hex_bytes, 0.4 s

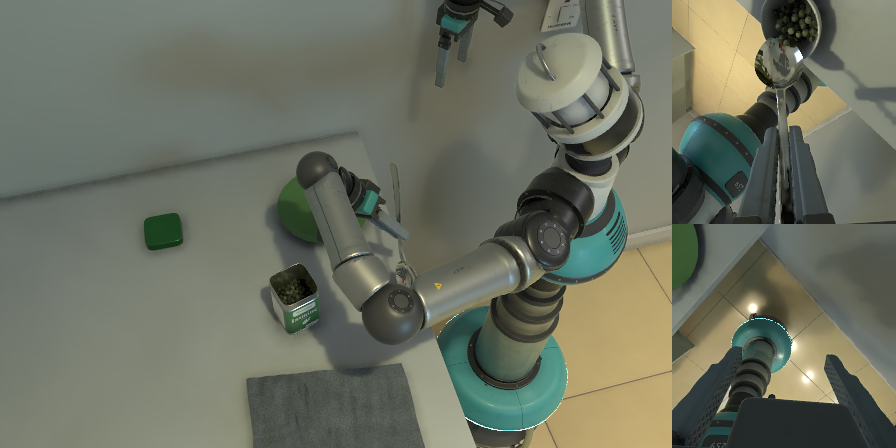R 224 904 1030, 0 100 0, 57 0 82, 80. L 109 1013 704, 64 77 0, -65 54 53, 10. Camera 1160, -1 81 58, 100 1 0

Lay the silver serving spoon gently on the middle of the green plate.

8008008008008008000008B57EE73D8EB6118F1FF4
